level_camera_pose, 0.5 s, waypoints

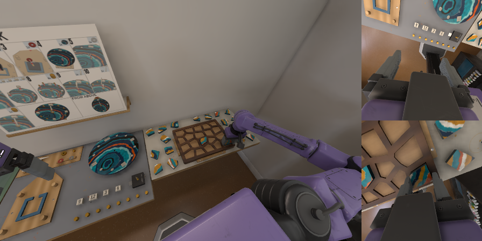R 273 585 389, -1 99 12, 100 0 8, 48. L -388 319 92, 0 100 0, 90 0 43, 94. Base. Camera 631, 0 72 69, 100 0 0
R568646347499599512600500508048 L403580273500600500590500543094 B500500500

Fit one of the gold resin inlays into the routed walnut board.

R568649347499599512600500508039
